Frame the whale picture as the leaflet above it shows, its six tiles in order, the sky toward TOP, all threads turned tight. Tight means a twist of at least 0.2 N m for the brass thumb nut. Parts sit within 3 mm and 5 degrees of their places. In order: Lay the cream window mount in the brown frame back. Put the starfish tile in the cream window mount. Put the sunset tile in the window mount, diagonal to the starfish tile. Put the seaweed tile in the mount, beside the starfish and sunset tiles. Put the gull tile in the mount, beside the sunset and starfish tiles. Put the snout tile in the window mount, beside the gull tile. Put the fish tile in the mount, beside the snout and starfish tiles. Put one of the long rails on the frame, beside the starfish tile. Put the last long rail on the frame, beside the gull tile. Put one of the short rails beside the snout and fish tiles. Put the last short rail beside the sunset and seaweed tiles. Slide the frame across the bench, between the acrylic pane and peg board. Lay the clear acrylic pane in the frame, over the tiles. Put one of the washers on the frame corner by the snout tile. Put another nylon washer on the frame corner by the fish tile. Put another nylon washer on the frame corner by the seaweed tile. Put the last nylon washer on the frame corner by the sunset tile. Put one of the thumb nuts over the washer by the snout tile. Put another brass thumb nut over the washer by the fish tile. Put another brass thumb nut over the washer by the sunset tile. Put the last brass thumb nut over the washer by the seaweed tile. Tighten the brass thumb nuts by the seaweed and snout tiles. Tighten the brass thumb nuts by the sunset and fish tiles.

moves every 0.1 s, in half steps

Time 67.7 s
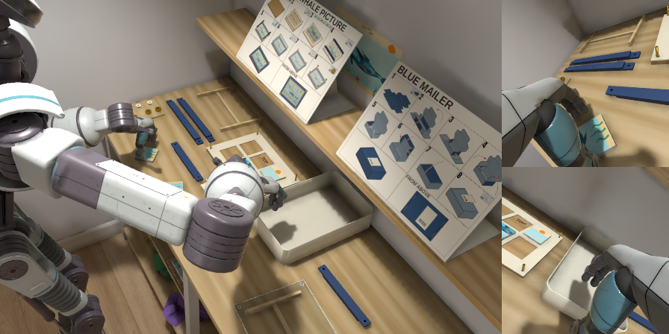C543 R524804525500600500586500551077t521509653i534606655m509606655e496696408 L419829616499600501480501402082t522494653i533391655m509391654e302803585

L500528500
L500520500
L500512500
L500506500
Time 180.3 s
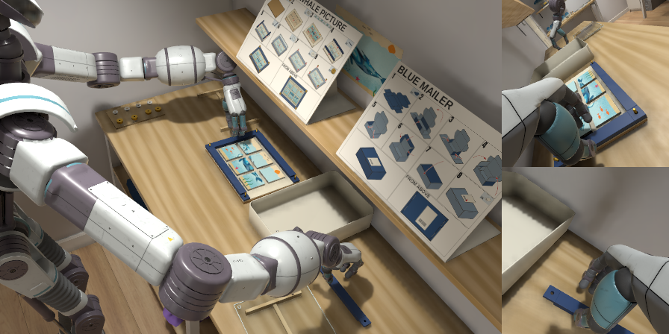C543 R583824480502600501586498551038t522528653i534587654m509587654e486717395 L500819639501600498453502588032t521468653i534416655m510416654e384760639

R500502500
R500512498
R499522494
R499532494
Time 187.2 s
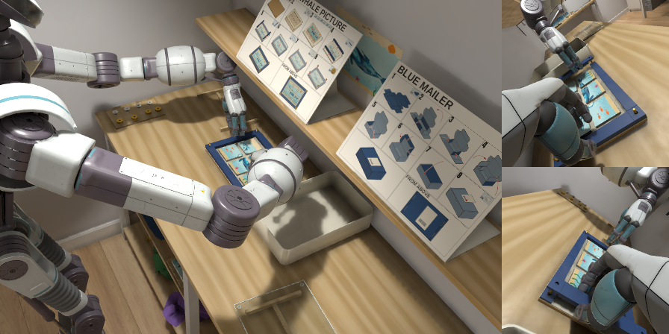C543 R526821572499600502451497587021t521536653i533577655m509577654e501733452 L500819639501600498453502588032t521468653i534416655m510416654e384760639

R503510494498500500500
R500508498
R500506500
R502504500
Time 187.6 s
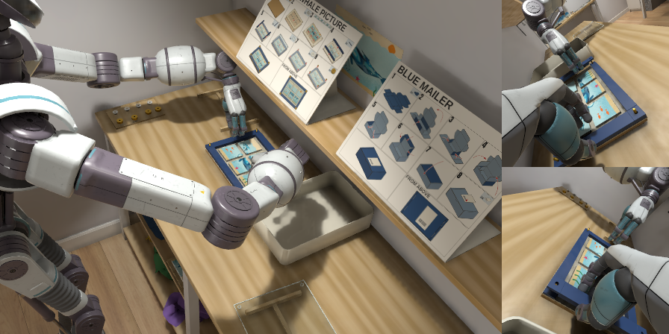C543 R526823571499600501451498587021t521536653i533577655m509577654e501734452 L499819639501600498453502588032t521468653i534416655m510416654e384760639

R502502502
R500500502
R498500502
R496500499
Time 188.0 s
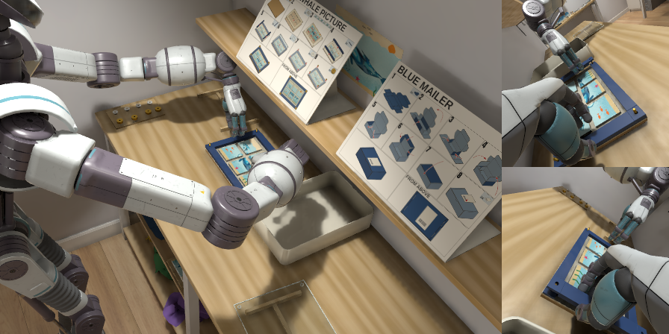C543 R526823572499600501451498587021t521536653i533577655m509577654e501734452 L500819639501600498453502588032t521468653i534416655m510416654e384760639

R498502498
R501502496
R505500497
R504500501
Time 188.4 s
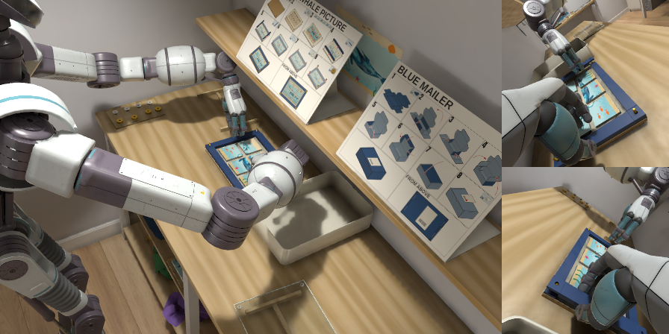C543 R526824571499600501451498587021t521536653i533577655m509577654e501734452 L499819639501600498453502588032t521468653i534416655m510416654e384760639

R504500503
R500504502
R498508500
Re502496502
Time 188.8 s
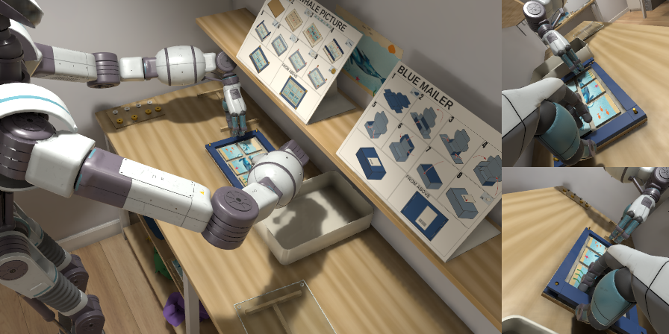C543 R526824572499600501451498587021t521536653i533577655m509577654e500735452 L500819639501600498453502588032t521468653i534416655m510416654e384760639

R500502500
hold
hold
hold
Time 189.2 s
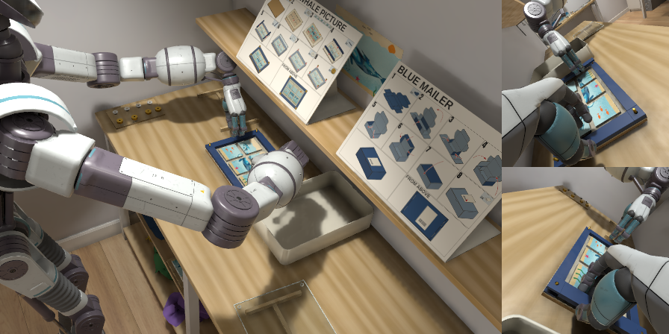C543 R526825572499600501451498587021t521536653i533577655m509577654e501734453 L499819639501600498453502588032t521468653i534416655m510416654e384760639

hold
R500504498
R501508496
R501510496
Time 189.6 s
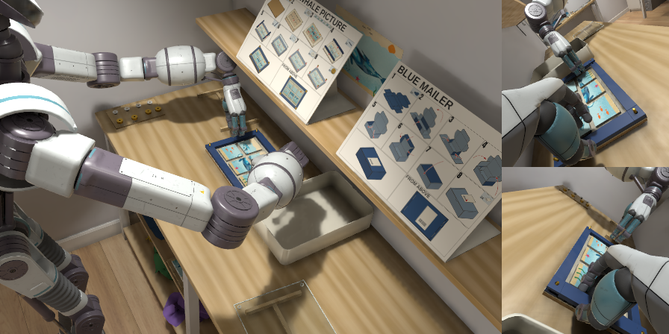C543 R526825571499600501451498587021t521537653i533577655m509577654e501734452 L499819639501600498453502588032t521468653i534416655m510416654e384760639

R503510496t501517495i499491497m500492497
Rt500506499i500497499m500497499
Rt500499500i500501500m500501500
hold
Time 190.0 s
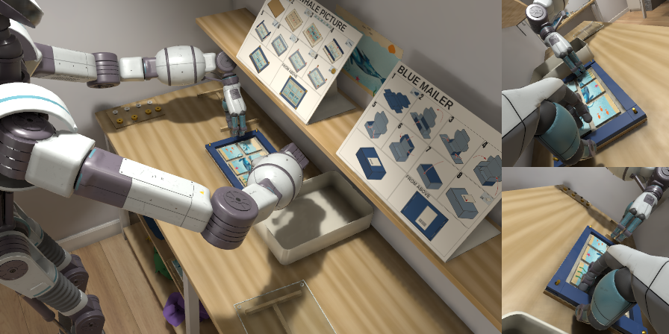C543 R526827571499600502451498587024t521536653i533579655m509579655e500735453 L499819639501600498453502588032t521468653i534416655m510416654e384760639

Rt500499500
Rt500499500i499500500m500500499
Rt500497500i500502500m500502500
Rt500496500i500504500m500504500
Ri500503499
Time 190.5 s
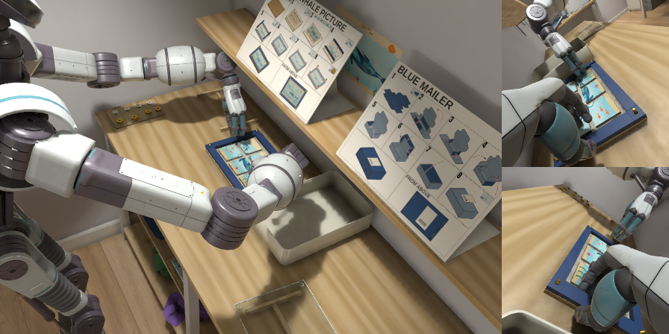C543 R526827571499600501451498587028t521534653i533581655m509581655e500735452 L499819639501600498453502588032t521468653i534416655m510416654e384760639

Rt500499500
Ri500502500
R500494500i501501500
R500486500
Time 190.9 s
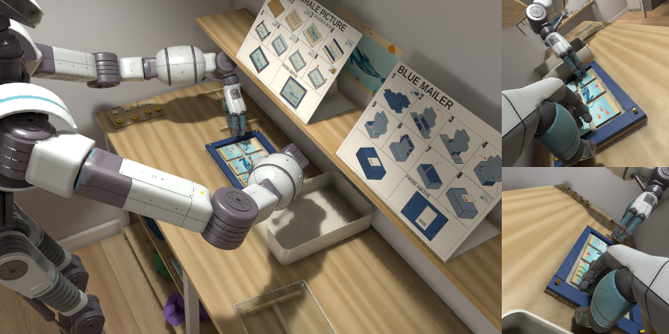C543 R527826571499600501451498587032t521532653i533584655m509584655e500735452 L500819639501600498453502588032t521468653i534416655m510416654e384760639

R502470498
R500460498
R500460498
R500468500
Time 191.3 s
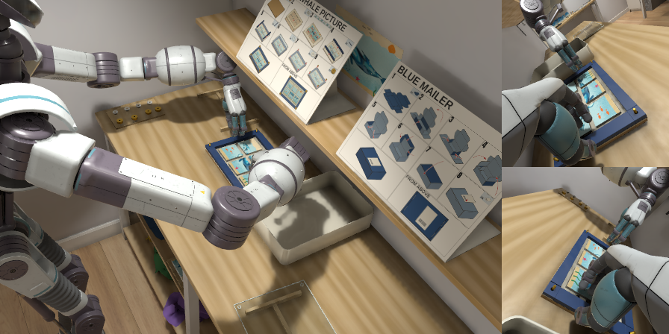C543 R527819570499600501451498587032t521532653i534584654m509584655e501732450 L500819639501600498453502588032t521468653i534416655m510416654e384760639

R502480500
hold
hold
hold
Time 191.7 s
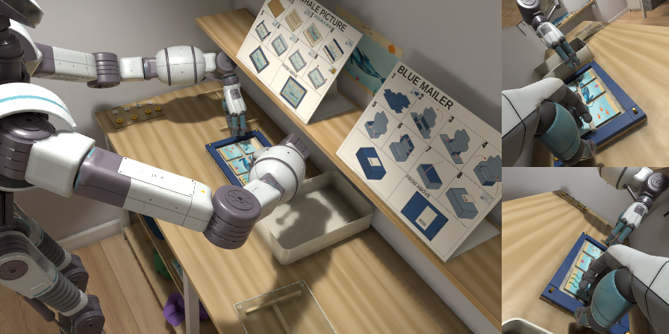C543 R527817571499600501451498587032t521532653i534584654m509584655e502731450 L499819639501600498453502588032t521468653i534416655m510416654e384760639

R493498503502508500500t500498500i500502500m500502500e501490492 L506500501500490500500t500502500i500498500m500498500
R487496506502520500500t500497500i500503500m500503500 L514500500500478500500t500503500i500497500m500497500
R480494511500536500500 L522500502502464502500
R471496513500548500500 L528502501502452502500
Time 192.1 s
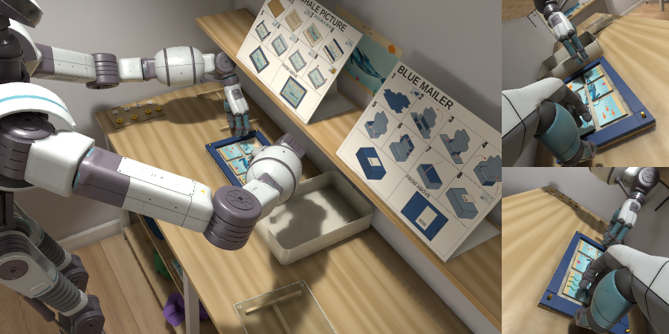C543 R524816572499600502464498593037t521529653i534587654m509586655e502728446 L502820640500600498440502580037t521471653i534413655m510413654e382761639

R471492515504550501500 L530500501502448500500
R473492514504548499500 L528500501502452500500
R472496511504544499500e501484480 L528500501502454500500
R471498513504544501500e492518478 L530502501502454500500
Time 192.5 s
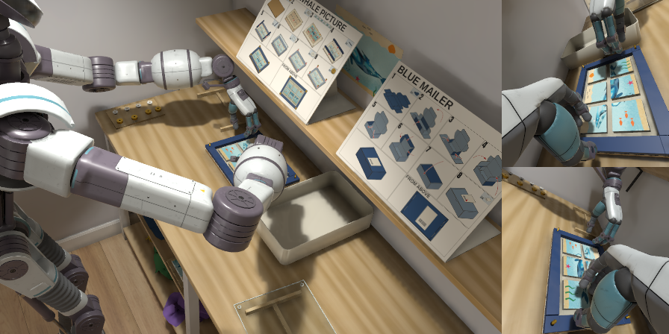C543 R519815575500600503495497600038t521529653i534587654m509587655e503723441 L508820640499600499418500558038t521471653i534413655m510413654e380764638

R471502513502544500500e479556478 L528502501502454500500
R471502513502546498500e472578483 L531502499502454500500
R471502515502554498500e469580491 L534500502502448502500
R467508517502560498500 L536502502502442502500
